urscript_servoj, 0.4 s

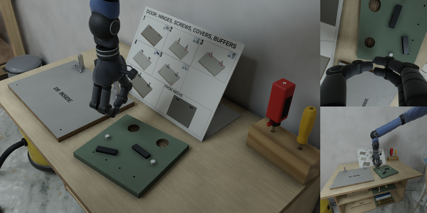R joints 89 40 -115 115 -67 -12 -3, 626 -192 79, 0 0 -100, -97 23 0, 0, tips 0 -13 158, 15 9 160, -15 10 160. Torso joints 877. Base. Camera -70 -588 662, 76 28 -59, 33 -94 -1
servoj([1.5538, 0.6906, -2.0047, 2.0155, -1.1762, -0.2078, -0.0540])
rq_move(255)
set_thumb([0.000, -0.013, 0.158])
set_index([0.015, 0.009, 0.160])
set_middle([-0.015, 0.010, 0.160])
set_torso([0.877])
set_base([0.000, 0.000, 0.0000])

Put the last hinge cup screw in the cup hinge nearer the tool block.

servoj([1.5576, 0.5503, -1.9507, 1.8174, -1.2070, -0.1171, -0.0674])
set_index([0.015, 0.008, 0.160])
